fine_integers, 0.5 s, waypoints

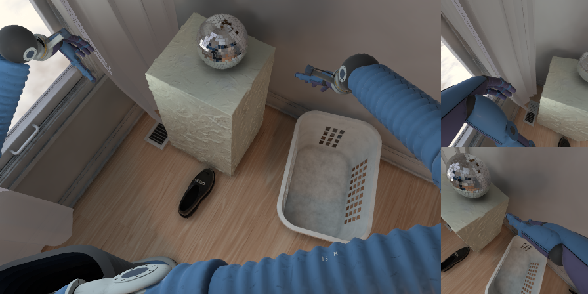R 454 -740 841, -12 44 -89, 80 -50 -35, 33, tips 78 101 99, 34 144 127, 6 154 135, -23 145 129. L 743 -164 876, -15 -47 -87, -98 -5 20, 116, tips 15 27 139, 23 -111 142, 6 -111 142, -11 -112 137. Camera 19 -392 1713, 40 -8 -91, -26 -97 -2
45434,-74015,84141,-23790,-12328,-1343,3290,7753,10106,9859,3358,14360,12678,568,15433,13453,-2257,14547,12856,74294,-16434,87567,19742,-17753,2823,11620,1509,2677,13883,2305,-11094,14215,601,-11081,14210,-1054,-11151,13746

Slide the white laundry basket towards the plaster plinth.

41691,-74030,79480,-23033,-5334,-2028,3260,7797,10105,9780,3359,14369,12669,567,15429,13458,-2272,14548,12812,74597,-22035,87374,17537,-14440,4524,11620,1506,2677,13883,2306,-11094,14215,601,-11081,14210,-1055,-11150,13747
